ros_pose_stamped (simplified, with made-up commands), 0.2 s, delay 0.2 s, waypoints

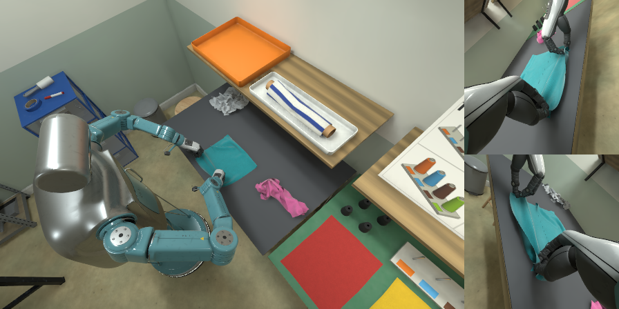R 450 -92 13, 0 0 -100, 77 64 0, 0, tips 15 43 122, 20 56 124, 4 55 123. L 440 121 32, 0 0 -100, -76 65 0, 0, tips 15 -44 122, 20 -54 124, 5 -52 123. Base. Camera 343 -572 1073, 21 47 -86, 79 -60 -13
right_pose: {position: {x: 0.4502, y: -0.0919, z: 0.0135}, orientation: {x: 0.424, y: 0.905, z: 0.001, w: 0.000}}
right_gripper: {position: 0.0000}
right_thumb: {thumb_x: 0.0152, thumb_y: 0.0427, thumb_z: 0.1220}
right_index: {index_x: 0.0200, index_y: 0.0558, index_z: 0.1238}
right_middle: {middle_x: 0.0043, middle_y: 0.0548, middle_z: 0.1228}
left_pose: {position: {x: 0.4401, y: 0.1210, z: 0.0325}, orientation: {x: 0.421, y: -0.907, z: 0.002, w: 0.002}}
left_gripper: {position: 0.0000}
left_thumb: {thumb_x: 0.0145, thumb_y: -0.0437, thumb_z: 0.1225}
left_index: {index_x: 0.0204, index_y: -0.0544, index_z: 0.1242}
left_middle: {middle_x: 0.0046, middle_y: -0.0517, middle_z: 0.1231}
base: {forward: 0.0000, left: 0.0000, turn_left: 0.000}

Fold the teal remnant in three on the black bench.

right_pose: {position: {x: 0.4502, y: -0.0928, z: 0.0107}, orientation: {x: 0.430, y: 0.903, z: -0.001, w: 0.000}}
right_thumb: {thumb_x: 0.0178, thumb_y: 0.0624, thumb_z: 0.1133}
right_index: {index_x: 0.0204, index_y: 0.0403, index_z: 0.1182}
right_middle: {middle_x: 0.0042, middle_y: 0.0509, middle_z: 0.1217}
left_pose: {position: {x: 0.4403, y: 0.1208, z: 0.0319}, orientation: {x: 0.421, y: -0.907, z: 0.001, w: 0.002}}
left_thumb: {thumb_x: 0.0175, thumb_y: -0.0624, thumb_z: 0.1140}
left_index: {index_x: 0.0197, index_y: -0.0402, index_z: 0.1180}
left_middle: {middle_x: 0.0041, middle_y: -0.0487, middle_z: 0.1217}
base: {forward: 0.0004, left: 0.0000, turn_left: 0.000}
